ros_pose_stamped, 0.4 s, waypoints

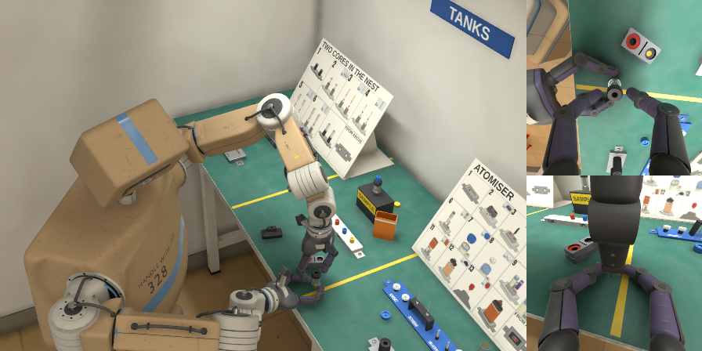R 433 150 10, 61 73 -31, 76 -64 0, 27, tips 0 -24 145, 0 20 146. L 436 154 50, 0 0 -100, 68 73 0, 35, tips 0 26 146, 0 -26 146. Base. Camera 540 -931 1227, -17 76 -62, 98 21 -1
right_pose: {position: {x: 0.4325, y: 0.1502, z: 0.0096}, orientation: {x: -0.734, y: -0.341, z: -0.532, w: 0.248}}
right_gripper: {position: 0.0274}
right_thumb: {thumb_x: 0.0000, thumb_y: -0.0236, thumb_z: 0.1455}
right_index: {index_x: 0.0000, index_y: 0.0204, index_z: 0.1458}
left_pose: {position: {x: 0.4361, y: 0.1539, z: 0.0503}, orientation: {x: 0.367, y: 0.930, z: 0.001, w: 0.002}}
left_gripper: {position: 0.0353}
left_thumb: {thumb_x: 0.0000, thumb_y: 0.0262, thumb_z: 0.1459}
left_index: {index_x: 0.0000, index_y: -0.0256, index_z: 0.1460}
base: {forward: 0.0000, left: 0.0000, turn_left: 0.000}

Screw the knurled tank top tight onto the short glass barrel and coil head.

right_pose: {position: {x: 0.4328, y: 0.1502, z: 0.0095}, orientation: {x: -0.734, y: -0.341, z: -0.532, w: 0.248}}
right_gripper: {position: 0.0326}
right_thumb: {thumb_x: 0.0000, thumb_y: -0.0256, thumb_z: 0.1465}
right_index: {index_x: 0.0000, index_y: 0.0247, index_z: 0.1468}
left_pose: {position: {x: 0.4366, y: 0.1542, z: 0.0508}, orientation: {x: -0.114, y: 0.994, z: 0.002, w: 0.000}}
left_thumb: {thumb_x: 0.0000, thumb_y: 0.0263, thumb_z: 0.1459}
left_index: {index_x: 0.0000, index_y: -0.0257, index_z: 0.1460}
base: {forward: 0.0001, left: -0.0001, turn_left: 0.000}
